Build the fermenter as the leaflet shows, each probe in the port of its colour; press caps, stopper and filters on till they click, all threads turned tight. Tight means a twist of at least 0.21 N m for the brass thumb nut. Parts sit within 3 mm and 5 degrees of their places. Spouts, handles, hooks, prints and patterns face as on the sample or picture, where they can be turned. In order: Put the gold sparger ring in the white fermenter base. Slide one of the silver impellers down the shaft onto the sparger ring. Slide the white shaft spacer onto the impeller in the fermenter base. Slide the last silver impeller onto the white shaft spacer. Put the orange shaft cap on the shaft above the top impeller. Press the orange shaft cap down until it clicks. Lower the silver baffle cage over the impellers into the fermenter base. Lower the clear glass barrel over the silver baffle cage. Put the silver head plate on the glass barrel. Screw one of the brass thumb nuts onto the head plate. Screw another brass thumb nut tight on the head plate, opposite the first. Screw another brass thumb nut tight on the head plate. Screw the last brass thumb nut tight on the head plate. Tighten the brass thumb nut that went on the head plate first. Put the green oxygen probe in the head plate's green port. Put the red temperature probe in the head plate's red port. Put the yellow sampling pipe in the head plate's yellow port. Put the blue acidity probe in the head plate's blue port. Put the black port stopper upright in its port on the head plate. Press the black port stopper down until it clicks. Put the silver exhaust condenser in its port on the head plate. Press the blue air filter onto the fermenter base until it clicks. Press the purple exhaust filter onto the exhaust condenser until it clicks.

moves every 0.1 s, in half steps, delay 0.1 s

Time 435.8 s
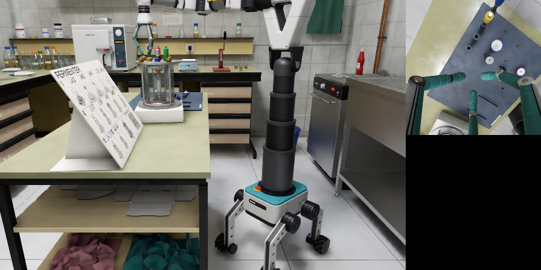C518 R427516687500600499600500504033t500477699i519511699m480511699e509450724

R461538643501510501500
R464540629501510501500
R473538602501508501500
R483534570
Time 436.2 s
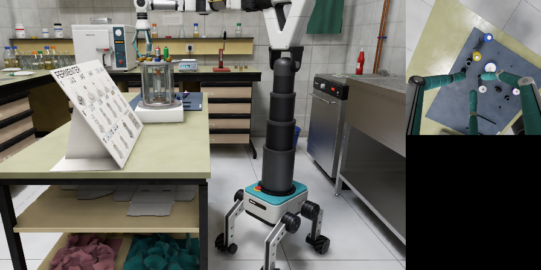C518 R421523710501600499600499499033t500477699i519511699m480511699e510450724

R492524540503504503500
Re490510490
hold
hold
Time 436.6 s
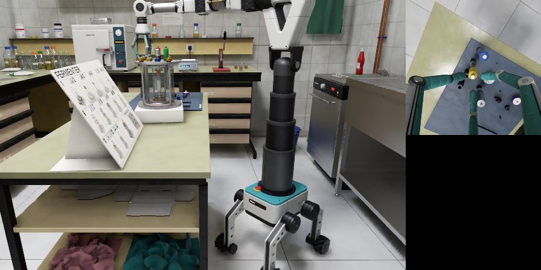C518 R419527718500600500600500496033t500477699i519511699m480511699e509450724

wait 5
R503496497
hold
hold
R503508497500508500500
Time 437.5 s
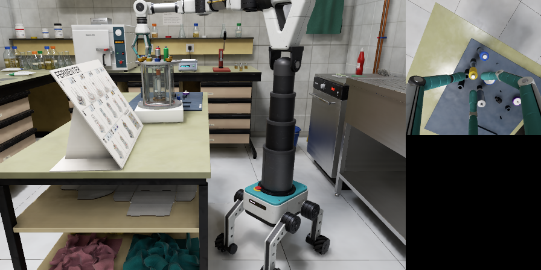C518 R419527717500600500600500496033t500477699i519511699m480511699e509451724

R503520497500514500500
R503538497500516500500
R503550497500514500500
R504554499
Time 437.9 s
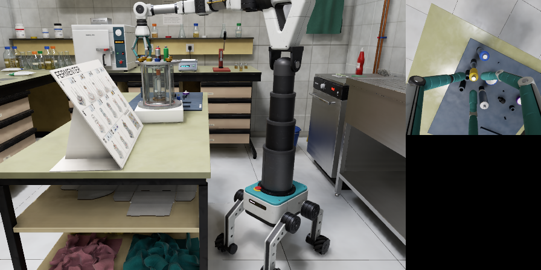C518 R418531717500600500599500490033t500477699i519511699m480511699e509451723

R504552499
R504542499
R504530499
R504516499
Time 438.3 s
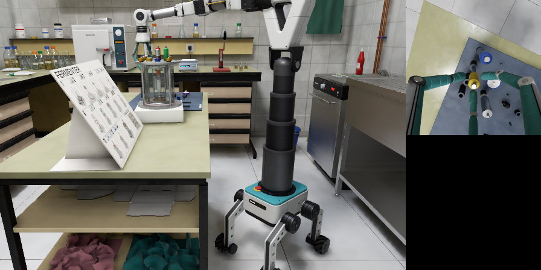C518 R418540717500600500599500487033t500477699i519511699m480511699e508451723

hold
hold
Rt500502500i499499500m502499500
Rt500508500i494496500m507496500
Rt500501500i499499500m502499500
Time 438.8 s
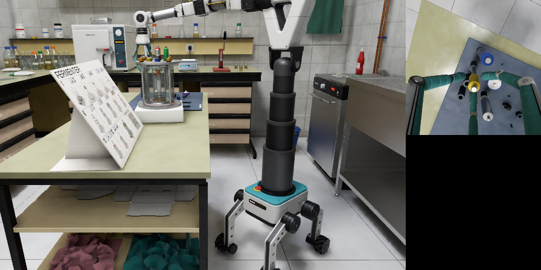C518 R418542717500600500599500487032t500477699i519511699m480511699e508452722

Rt500507498i490495497m510495497
Rt500503500i498499500m502499500
Rt500503501i498499501m503498501
Rt500500501i499499500m501499500
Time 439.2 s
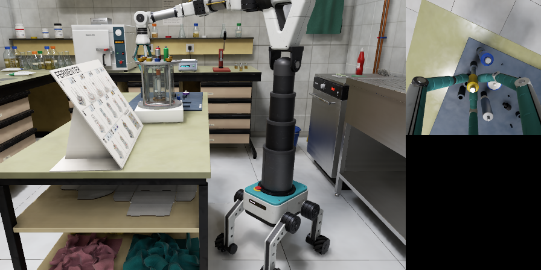C518 R418542717500600500599500487017t500484698i513507698m487507698e508452722

Rt500507497i489494496m511493496
Rt500514494i480489492m520489491
Rt500516493i479488491m521488490
hold
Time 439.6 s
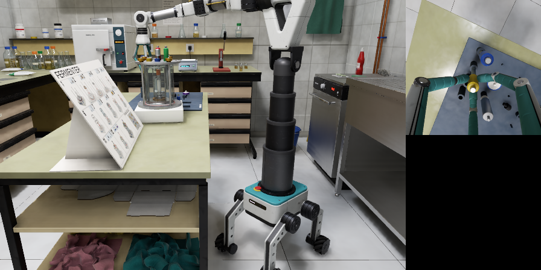C518 R418542717500600500599500487014t500486698i512507698m489506698e508452722

Rt500514495
R504496499
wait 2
R504482499
R504466499
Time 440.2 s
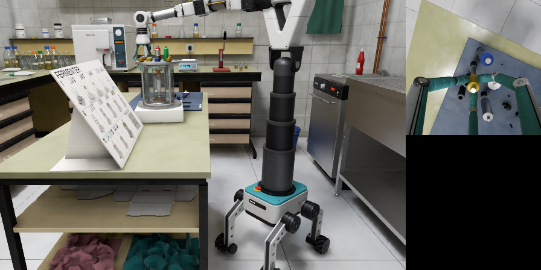C518 R418542717500600500599500487014t500486698i512507698m489506698e508452722

R504438499
R504418499
R504402499
R506396491
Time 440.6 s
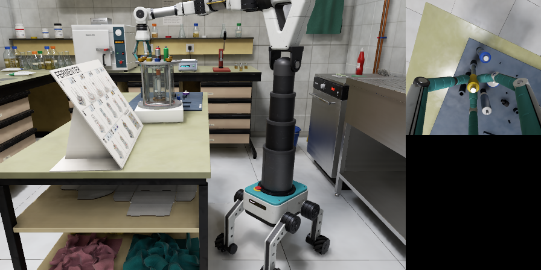C518 R418535717500600500599500487014t500486698i512507698m489506698e509451723

R512400464500496500500
R519406432500494500500
R527416395499490499500
R532424369499488499500
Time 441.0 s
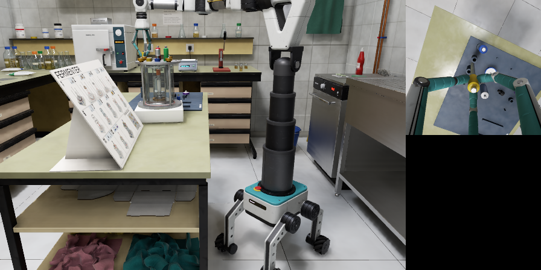C518 R419519713499600500599500488014t500486698i512507698m489506698e510450724

R536430354499486499500
R536434348500486500500
R536436348500486500500t500513495i479489490
R537438347499486499500
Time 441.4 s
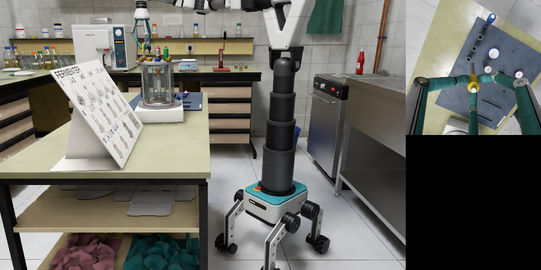C518 R424508691500600499600500495014t500486698i512507698m489506698e507449722

R537440347499486499500
R539440345499486499500
R537440347499486499500
R539440345499486499500
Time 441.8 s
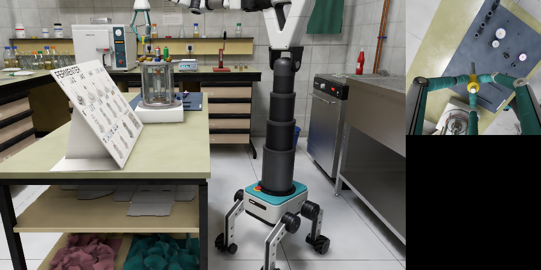C518 R429498666500600499600500503014t500486698i511506698m489506698e500449716

R537442347499486499500
R539442345499486499500
R539442345499486499500
R539442345499486499500e446464409
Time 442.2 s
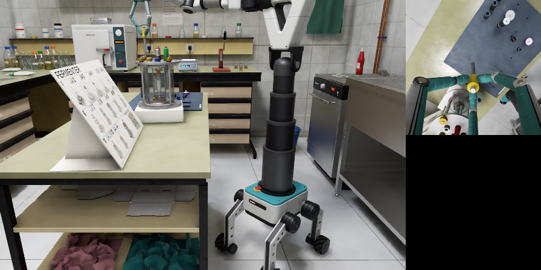C518 R434489641500600499599500511014t500486698i511506698m489506698e489448704

R539444345500486500500e449454403
R537444347500486500500e456446402
R539444345499486501500e462440396
R539446345497486500500e470432396
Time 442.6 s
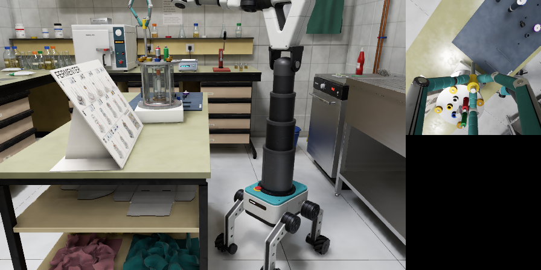C518 R440480616501600499598499519014t500486698i511506698m489506698e480442687

R537446344497486500500e477430391
R539452345497486500500e484428387
R536466354499486501500e490442390
R532482369499488501500e493462401
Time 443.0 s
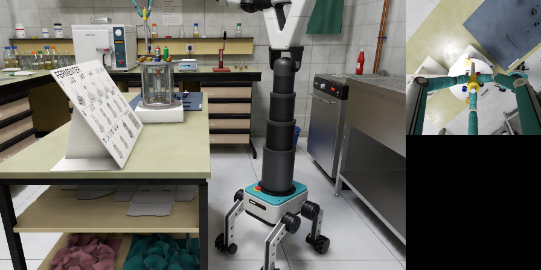C518 R445472590501600498596499527014t500486698i511506698m489506698e475431669

R526500405e495484428
R518514442499494499500
R510516473t500513496m521489491
hold
